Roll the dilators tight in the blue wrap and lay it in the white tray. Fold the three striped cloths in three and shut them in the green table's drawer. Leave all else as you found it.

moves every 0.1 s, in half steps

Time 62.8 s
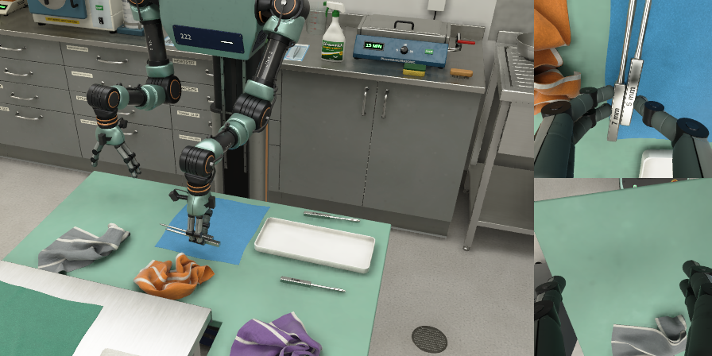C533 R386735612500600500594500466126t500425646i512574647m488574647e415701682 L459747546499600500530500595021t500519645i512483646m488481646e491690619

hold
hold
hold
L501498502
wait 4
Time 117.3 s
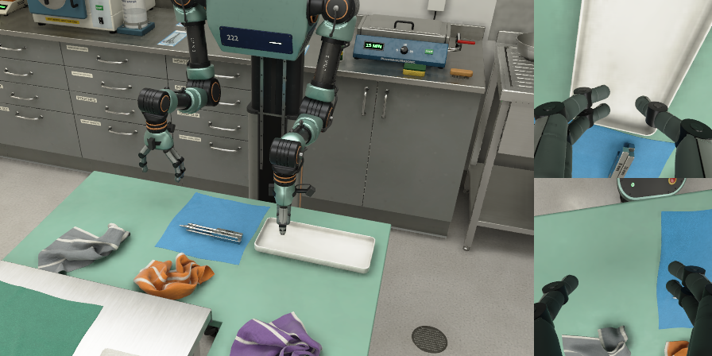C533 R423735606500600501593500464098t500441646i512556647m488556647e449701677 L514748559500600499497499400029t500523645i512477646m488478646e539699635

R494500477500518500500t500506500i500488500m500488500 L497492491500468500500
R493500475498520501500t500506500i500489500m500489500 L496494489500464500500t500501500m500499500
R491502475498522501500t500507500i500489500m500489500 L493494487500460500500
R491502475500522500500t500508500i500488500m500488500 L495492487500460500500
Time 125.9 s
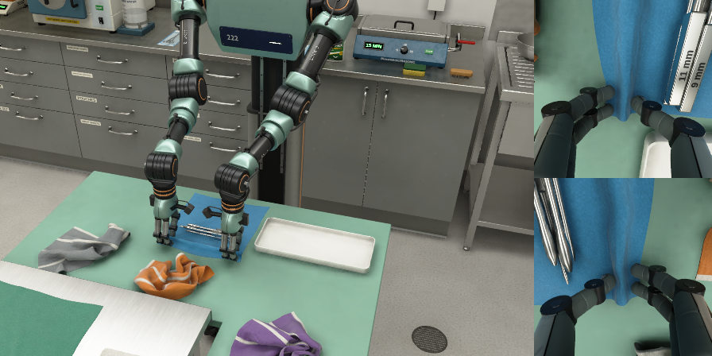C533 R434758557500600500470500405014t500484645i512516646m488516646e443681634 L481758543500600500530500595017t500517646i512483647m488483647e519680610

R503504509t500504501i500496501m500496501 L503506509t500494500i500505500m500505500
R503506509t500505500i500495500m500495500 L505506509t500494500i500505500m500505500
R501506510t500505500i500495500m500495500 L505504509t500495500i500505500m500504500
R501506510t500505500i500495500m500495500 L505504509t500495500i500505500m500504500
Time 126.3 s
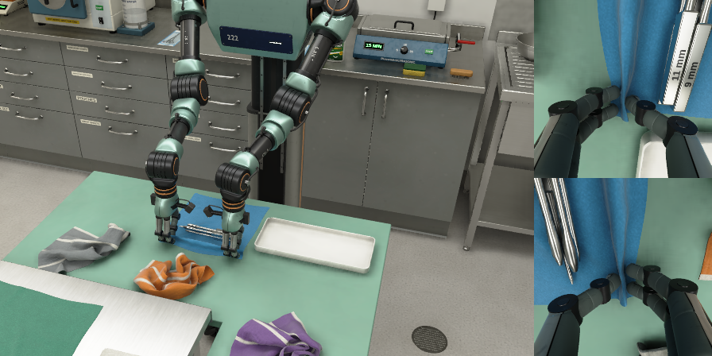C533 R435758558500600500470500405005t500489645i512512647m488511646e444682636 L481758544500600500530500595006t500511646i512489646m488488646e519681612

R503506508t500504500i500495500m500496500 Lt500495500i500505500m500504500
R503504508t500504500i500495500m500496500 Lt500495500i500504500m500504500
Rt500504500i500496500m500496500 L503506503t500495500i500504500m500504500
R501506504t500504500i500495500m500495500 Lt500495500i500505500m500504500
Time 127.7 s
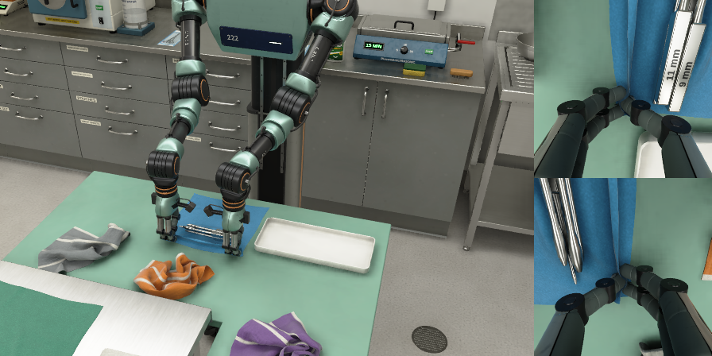C533 R435758559500600500470500405000t500494646i512505647m488505647e445682636 L481758545500600500530500595000t500506645i512495647m488495646e519682613

R499502504499500498500 L503502503501500502500
R499500504499500496500 L503500503502500506500
R499496504497500492500 L505496502503500508500
R500492506499500490500 L505492502503500509500
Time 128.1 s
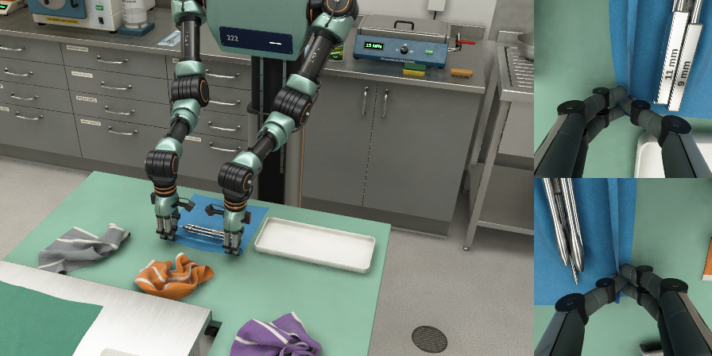C533 R435758559503600499470500405000t500494646i512505647m488505647e444683638 L482758545497600501530500595000t500506645i512495647m488495646e520683613

R498486507498500488500 L504488505502500512500
R499484509496500489500 L505486507503500514500
R501484510495500487500 L507486508505500515500
R501486510495500487500 L507486508505500515500
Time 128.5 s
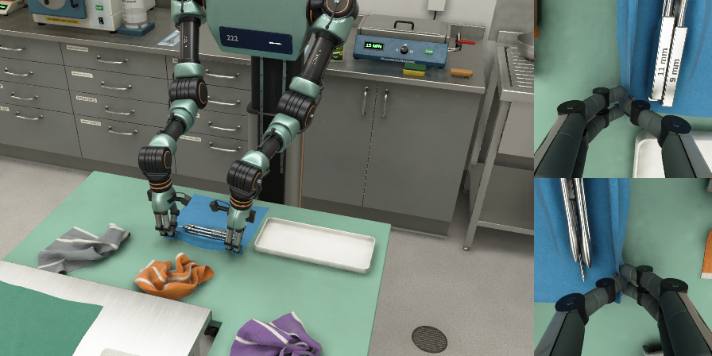C533 R435755560511599497470500405000t500494646i512505647m488505647e442686641 L482756545488599503530500595000t500505645i512495647m488495646e524686615

R501486510493498487500 L505488509503500516500
R502486512492498488500 L505488509499500515500
R503486516490500489500 L507488513499500515500
R504486518490500491500 L508486516497500516500
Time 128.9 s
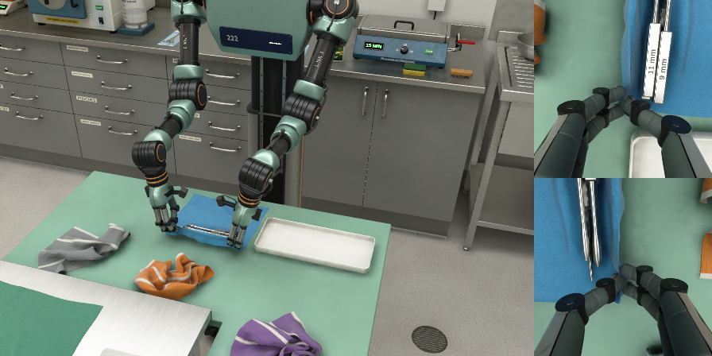C533 R436752562521597491470497405000t500495646i512505647m488505647e441690646 L483753547476597505530502595000t500505645i512495647m488495646e528689618

R505488520490500491500 L508486516497500516500
R505490520488500491500 L508490516495502517500
R505492520487498492500 L508492516495502515500
R507494519487498492500 L508494516492502513500
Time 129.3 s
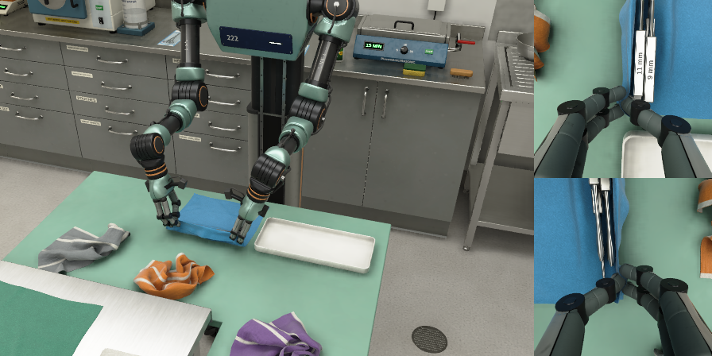C533 R437750566527595483471491405000t500495646i512505647m488505647e442694653 L484751551465594502530509595000t500505645i512495647m488495646e532694624

R507494521485498495500 L506494517492500513500
R505496521485500495500 L507496519492500513500
R505498521485500495500 L509496518492502513500
R505502520485498495500 L508498516491502512500
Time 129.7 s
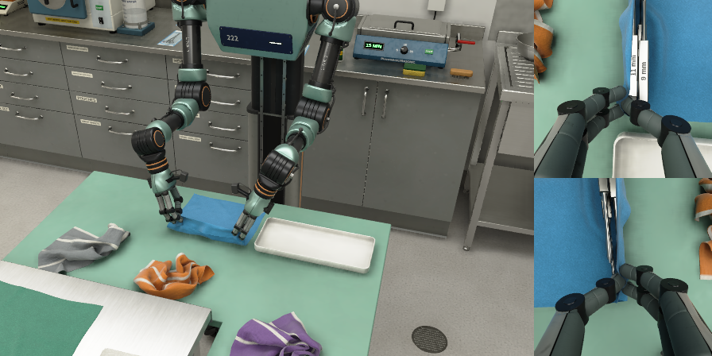C533 R439750569530592475470484406000t500495646i512505647m488505647e443698662 L485750553458591497529516594000t500505645i512495647m488495646e537697631

R506504517486498496500 L505500513491502510500
R505504513490498497500 L503500509492502507500
R502502512493498498500 L505498509494500506500
R500502506494500500500 L505500507498500505500
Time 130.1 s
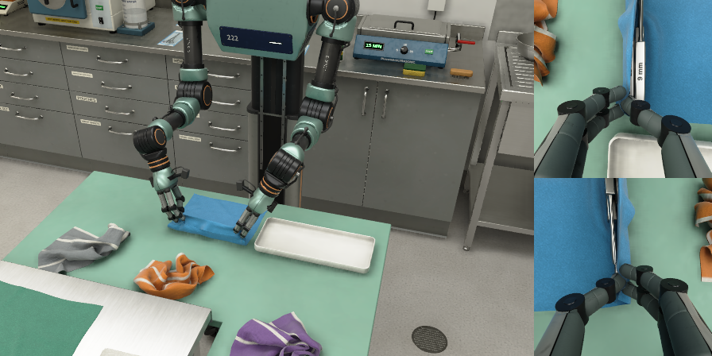C533 R440751572533589467471476407000t500495646i512505647m488505647e443700668 L486750556452587493529524593000t500505645i512495647m488495646e540699636

R502502506496500499500
L501500502498500501500
L501498502498500501500
hold
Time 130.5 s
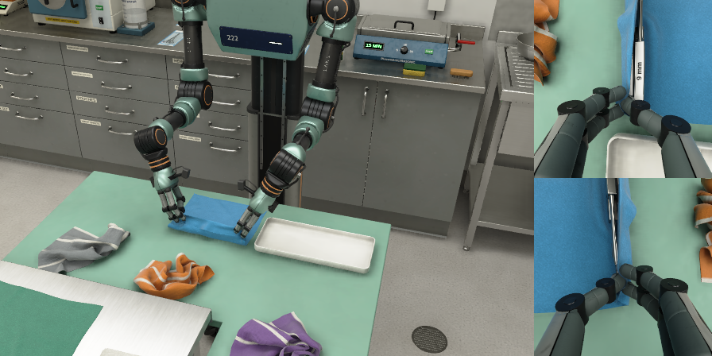C533 R440751572533588465471474408000t500495646i512505647m488505647e443700669 L486751556450586491529526592000t500505645i512495647m488495646e540700637

hold
hold
hold
hold
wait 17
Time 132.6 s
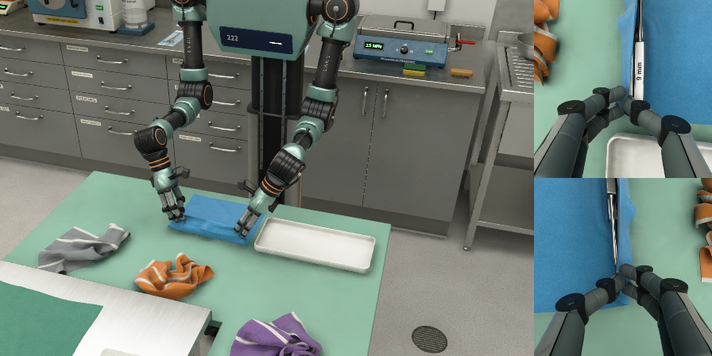C533 R440751572533588465471474408000t500495646i512505647m488505647e443700669 L486751556450586491529526592000t500505645i512495647m488495646e540700637

hold
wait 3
R502498506494500502500 L502498506498500501500
R504498511489500504500 L503496508496500501500
R505500515486500503500 L503496509494502502500
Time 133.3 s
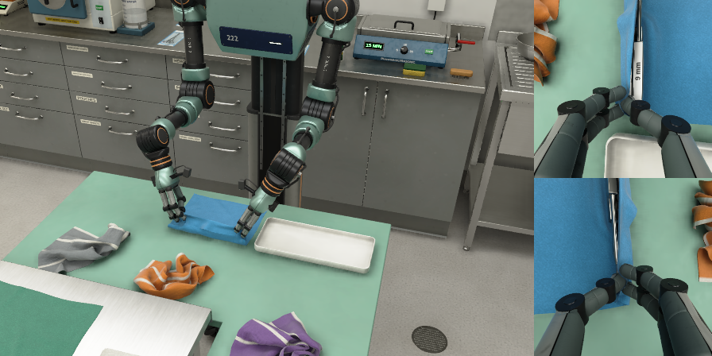C533 R440751573532587462472470409000t500495646i512505647m488505647e445700672 L486751556450586491528527592000t500505645i512495647m488495646e541700638

R505498513486500503500 L505496509
R505500513487500505500 L505498509496500501500
R504500511487500505500 L505498507496500501500
R503500509 L502498506496500501500
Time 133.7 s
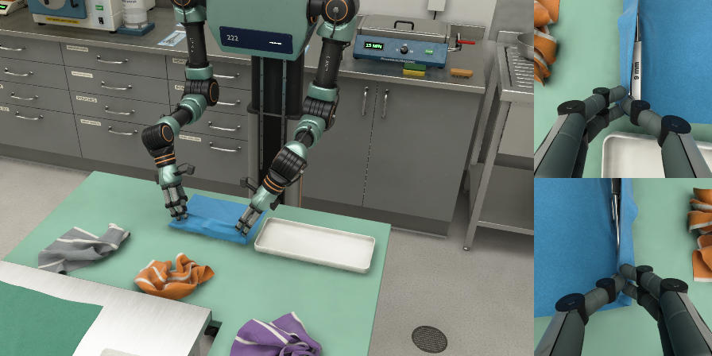C533 R441751575530584454473461412000t500495646i512505647m488505647e447701678 L487750558449585488529530591000t500505645i512495647m488495646e541700641

hold
L501498502
hold
Rt500524486
Rt500492499
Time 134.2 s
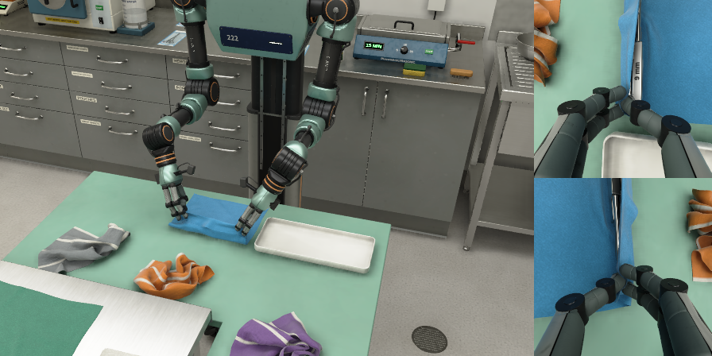C533 R441751576529583453473460413000t500495646i512504647m488505647e448702679 L487750558449585487529531591000t500505645i512495647m488495646e541701641

Rt500485502
Rt500484502
Rt500482501
Rt500483500
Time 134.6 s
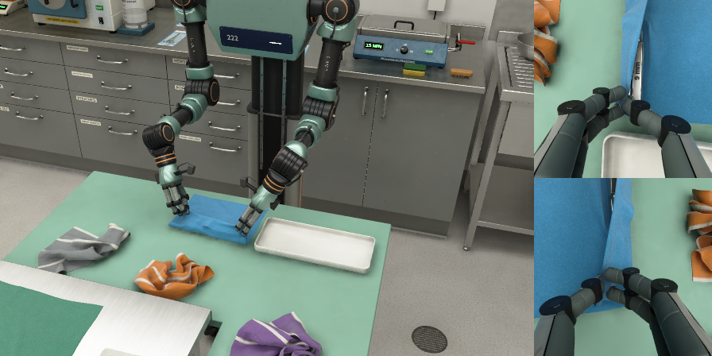C533 R441751576529583453473460413000t500476648i512487638m488487637e448702679 L487750558449585487529531591000t500505645i512495647m488495646e542701641

Rt500483499
Rt500482498
Rt500485498
hold
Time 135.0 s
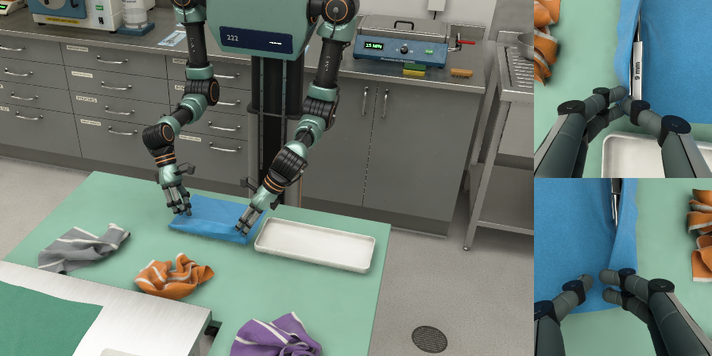C533 R441751576529583453473460412010t500457647i512484636m488485636e448702679 L487750558449585488529531591000t500505645i512495647m488495646e542701641

hold
hold
Lt500494495
Lt500513500
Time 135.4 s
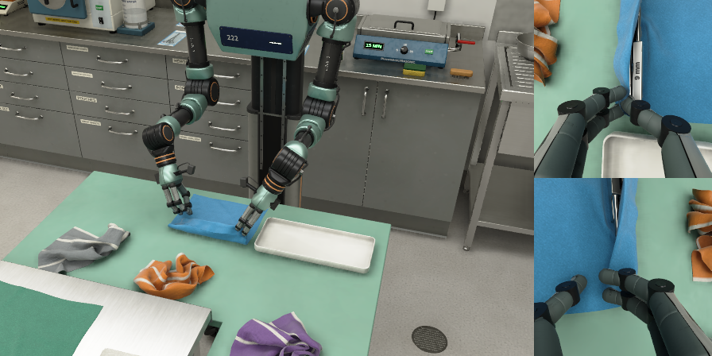C533 R441751576529583453473460412017t500450646i512484636m488485636e448702679 L487750558449585488529531591000t500505645i512496647m488495646e542701641

Lt500516502
Lt500518503
Lt500520501
Lt500519500
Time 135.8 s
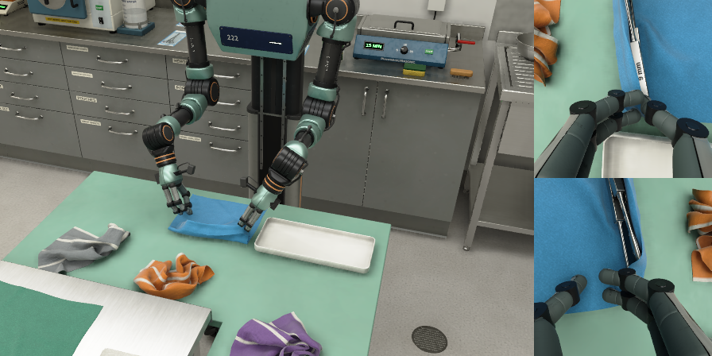C533 R441751576529583453473460413017t500450646i512484636m488485636e448702679 L487750558448585487529531591000t500526648i512514637m488513637e542701641

Lt500519500
Lt500519498
Lt500518497
Lt500516496
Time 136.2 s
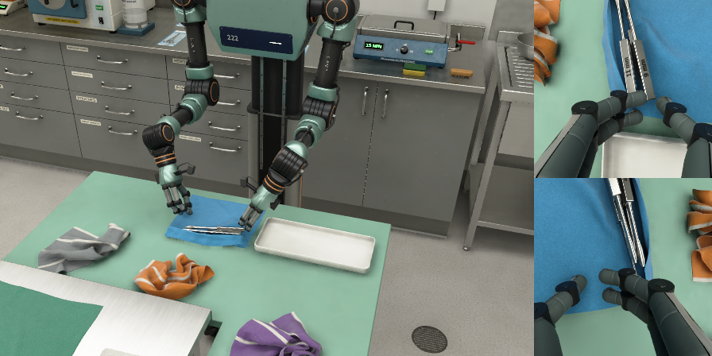C533 R441751576530583453473460412017t500450646i512484636m488485636e448702679 L487750558449585488529531591018t500550646i512516636m488515636e542701641

Lt500506498
Lt500498500
Lt500494501
hold
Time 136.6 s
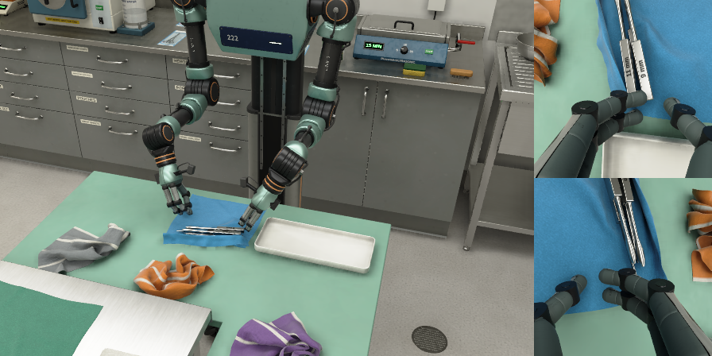C533 R441751576529583453473460413017t500450646i512484636m488485636e448702679 L487750558449585488529531591022t500554645i512516636m488515636e542701641

Lt500497501
hold
hold
R498492501t500509500i500537511m500537511 L500494500t500482500i500463510m500463510
R496486501502500499500t500513500i500540511m500539511 L502488499502500499500i500456511m500455511
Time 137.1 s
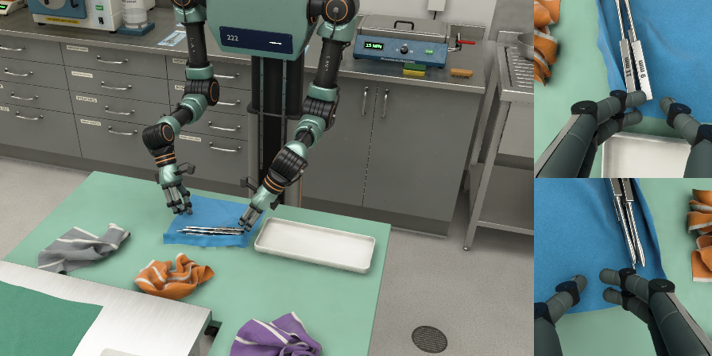C533 R441751576530583453473460412021t500451646i512489638m488490638e448702679 L487750558449585488529531591021t500548646i512511638m488510638e542701641

R492478501508502499500 L505480496506500498500
R488470502513502500500t500510500 L510476492507500495500i500476502m500477502
R484470503515502501500t500511500 L513476489507498491500i500488500
R481476507516502503500t500512500 L515482488508494487500i500494500
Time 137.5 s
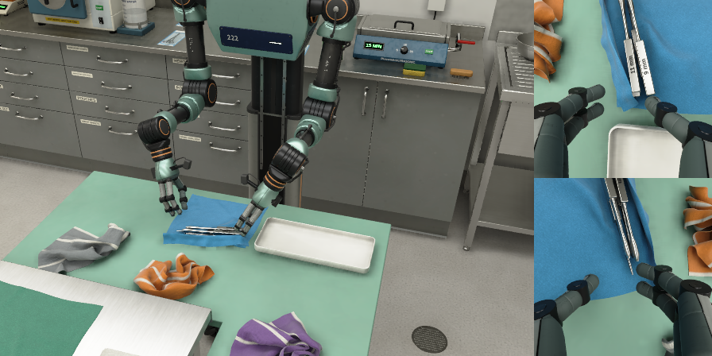C533 R439746576529587459472467410040t500466646i512523647m488523647e446701676 L489746556452587491529525592047t500534645i512471646m488470647e541700637

R477482508518502509500t500502499i500498499m500498499 L514486486507492483500
R475486509519502512500t500508498i500492498m500492498 L516490486508490480500
R475486509520502514500t500502500i500499500m500499500 L517490483507490478500
R476490511520504514500t500510498i500496499m500496499 L518494485507490476500
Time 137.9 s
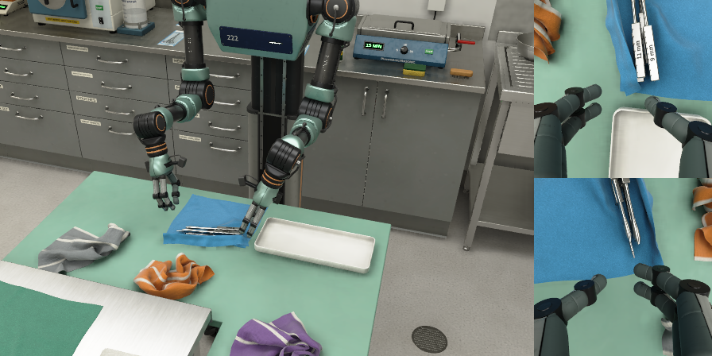C533 R434743578523592470472476407029t500473645i512520646m488520646e445700670 L492744553463593493526517595048t500533645i512468647m488468646e538698632

R476490511518504515500t500501501i500505501m500505501 L517494483505490477500
R475492513518502515500 L519494483505490477500
R473492514520502514500i500504501 L519494483507488476500
R473494514519504512500 L519496483507488476500
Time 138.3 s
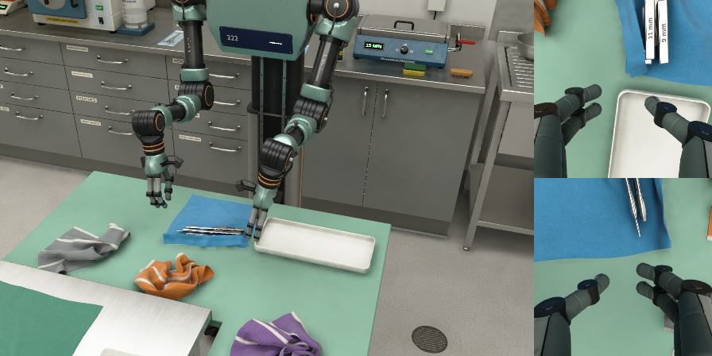C533 R427742580511598484472488405030t500476645i512523646m488523646e444698665 L497744549481598496520508598048t500533645i512468647m488468646e533695626

R473494514517504513500 L517496483505490479500
R474496516517502513500 L516498484506492481500
R481496513514502510500 L513498489505494483500
R485498512512502509500 L512496492502494489500
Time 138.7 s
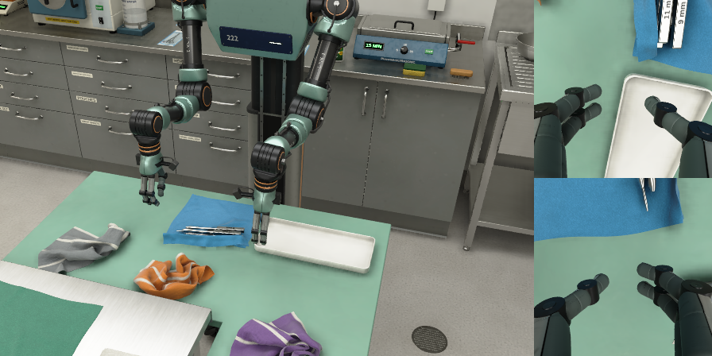C533 R422741583503600495471496404031t500476645i512524647m488524646e443697661 L500743546494600499515502599048t500533645i512468647m488468646e530692620

R491498510 L509498495502496493500
R494498506503500503500 L505498496501498496500
L502498499
L501498502499500498500
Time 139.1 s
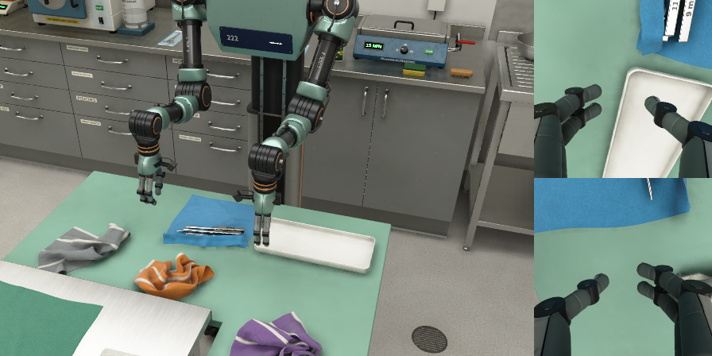C533 R420741584500600499470499405031t500476645i512524647m488524646e443697660 L501743544499600500512500599048t500533645i512468647m488468646e530690619

hold
hold
B500499500
B499491500
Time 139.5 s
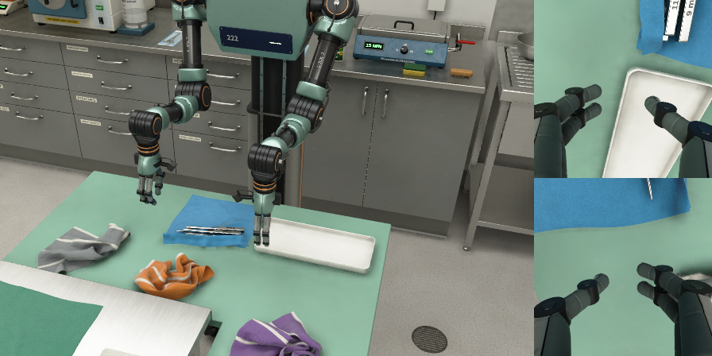C533 R420741584500600499470499405031t500476645i512524647m488524646e443697660 L501743544500600500513500599048t500533645i512468647m488468646e530690619

B496477500
B493462500
B492450500
B491445500
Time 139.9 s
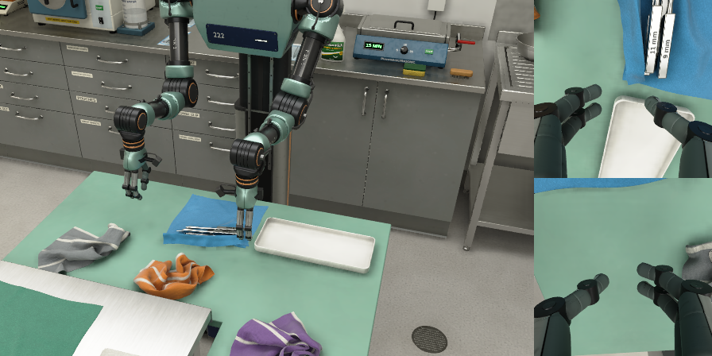C533 R409741590499600500470499405031t500476645i512524647m488524646e430697666 L490744550499600500513500599048t500533645i512468647m488468646e517690625

B491446499
B492454499
B495467500
B498485500
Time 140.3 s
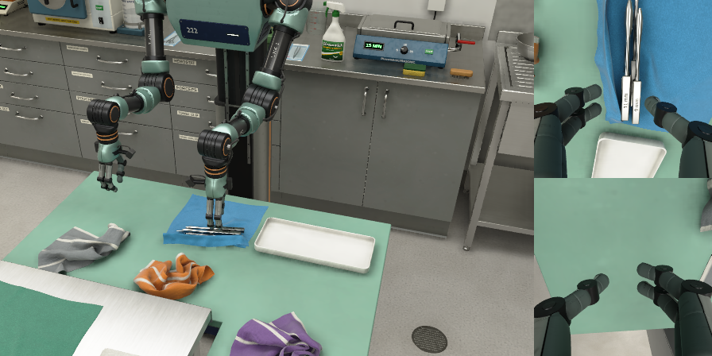C533 R387742601501600499470499405031t500476645i512524647m488524646e413697675 L469743561501600500513500599048t500533645i512468647m488468646e499690634

hold
hold
hold
hold
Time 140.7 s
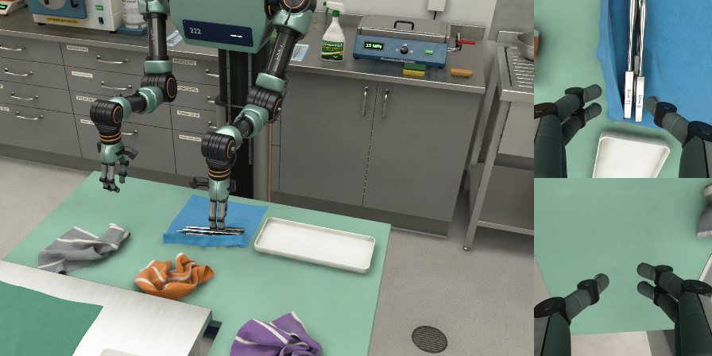C533 R390741599500600499470499405031t500476645i512524647m488524646e412697675 L471744559500600500513500599048t500533645i512468647m488468646e499690634

hold
hold
hold
hold
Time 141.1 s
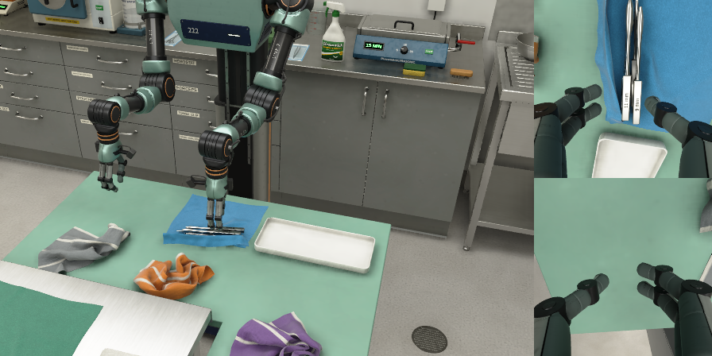C533 R389741600500600499470499405031t500476645i512524647m488524646e412697676 L470743560500600500513500599048t500533645i512468647m488468646e498690635

hold
hold
L506498504t500504500i500496500m500496500
L513498506500502500500
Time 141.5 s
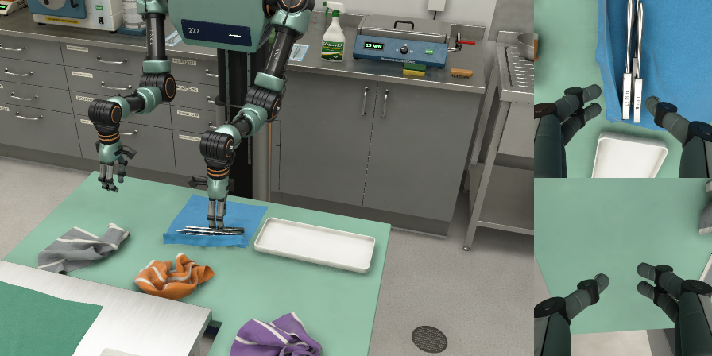C533 R389741600500600499470499405031t500476645i512524647m488524646e412697676 L471744560500600500513500599051t500535645i512467647m488466646e499691635

L524500506502504499500i500496500
L532504508504504499500
L541508509504506499500
L542514511504506499500
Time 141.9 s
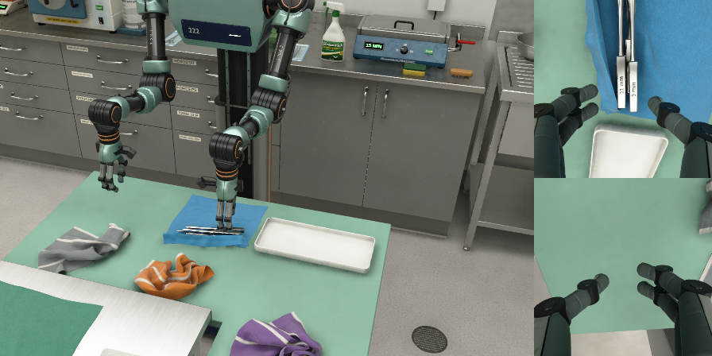C533 R389741600500600499470499405031t500476645i512524647m488524646e412697676 L478745561501600502517498599056t500537645i512464647m488464646e503692635

L538518510504506499500
L527520510504506499500
L520524508504506499500
L513528506
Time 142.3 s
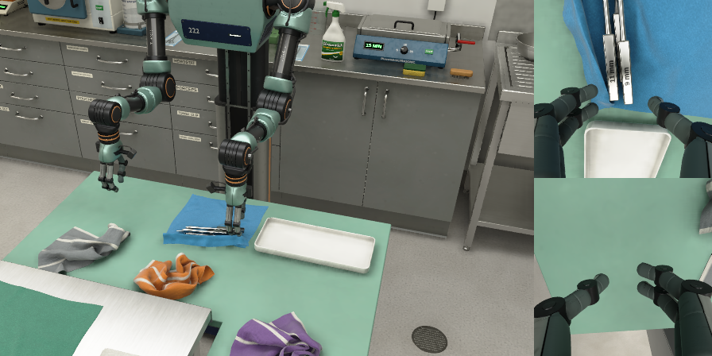C533 R389741600500600499470499405031t500476645i512524647m488524646e412697676 L483750563502600505521495598056t500537645i512464647m488464646e507694636

L508530506
L506530506
L503522503
L503512501
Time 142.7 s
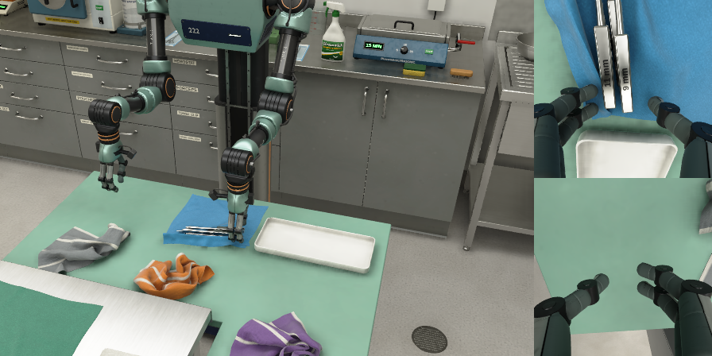C533 R389741600500600499470499405031t500476645i512524647m488524646e412697676 L484756563502600505521495598056t500537645i512464647m488464646e508694636

L501504502
L501500502
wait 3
L501498502
L501500502
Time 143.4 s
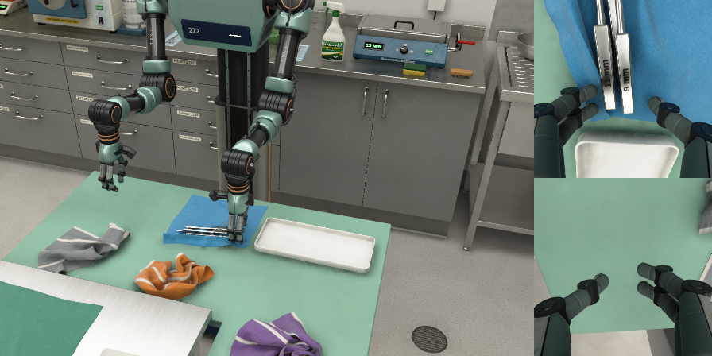C533 R389741600500600499470499405031t500476645i512524647m488524646e412697676 L484757563502600505521495598056t500537645i512464647m488464646e509694636

hold
L501500502
L501500502
L501502502
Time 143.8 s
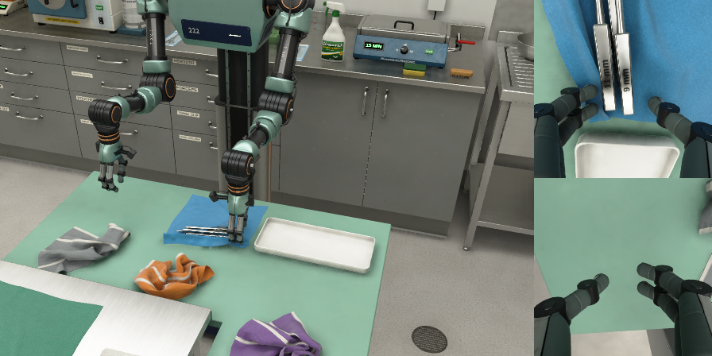C533 R389741600500600499470499405031t500476645i512524647m488524646e412697676 L484757563502600505521495598056t500537645i512464647m488464646e509694636

hold
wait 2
Lt500505500i500494500m500494500
L500500500t500513500i500484500m500484500
L499500498t500521500i500472499m500472499
